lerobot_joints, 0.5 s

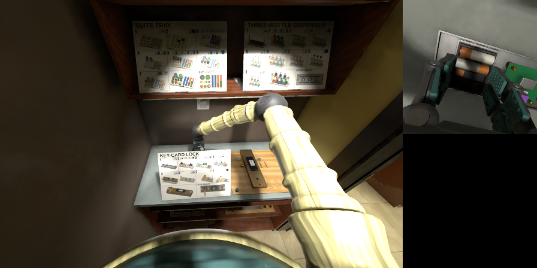R joints 98 11 43 77 -67 -49 54, 829 -16 40, 0 0 -100, 0 100 0, 55. Torso joints 836. Base. Camera 135 -4 843, 76 -3 -65, -5 -100 0
{"j1.pos": 97.9, "j2.pos": 10.8, "j3.pos": 42.8, "j4.pos": 76.9, "j5.pos": -67.2, "j6.pos": -48.7, "j7.pos": 54.0, "grip.pos": 49, "t1.pos": 836.1, "forward.pos": 0.0, "left.pos": 0.0, "turn_left.pos": 0.0}

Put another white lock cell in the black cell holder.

{"j1.pos": 101.3, "j2.pos": 12.9, "j3.pos": 43.2, "j4.pos": 79.5, "j5.pos": -66.0, "j6.pos": -50.3, "j7.pos": 54.5, "grip.pos": 57, "t1.pos": 836.6, "forward.pos": -0.1, "left.pos": 0.0, "turn_left.pos": 0.0}
